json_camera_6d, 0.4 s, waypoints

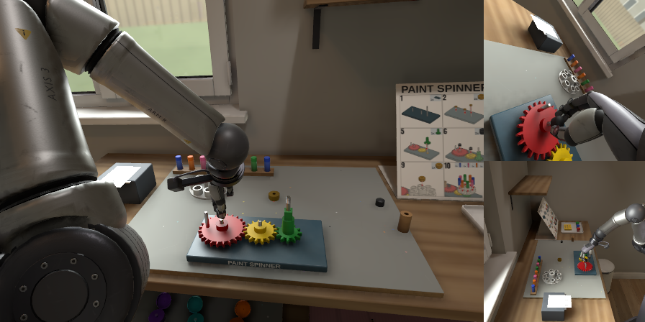R -43 99 594, 6 90 42, -18 -41 89, 13, tips 12 26 104, 20 51 106, 6 52 105, -8 36 48. Base. Camera 435, -6 -90 -43
{"arm": {"position": [-0.043, 0.099, 0.594], "rotation": [-0.981, 0.134, -0.142, -0.185, -0.408, 0.894], "gripper": 0.013, "thumb": [0.012, 0.026, 0.104], "index": [0.020, 0.051, 0.106], "middle": [0.006, 0.052, 0.105], "ring": [-0.008, 0.036, 0.048]}, "base": [0.000, 0.000, 0.000]}

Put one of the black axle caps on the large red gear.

{"arm": {"position": [-0.044, 0.102, 0.601], "rotation": [-0.981, 0.132, -0.143, -0.185, -0.408, 0.894], "gripper": 0.000, "thumb": [0.014, 0.036, 0.102], "index": [0.019, 0.044, 0.104], "middle": [0.005, 0.048, 0.104], "ring": [-0.008, 0.036, 0.047]}, "base": [0.000, 0.000, 0.000]}
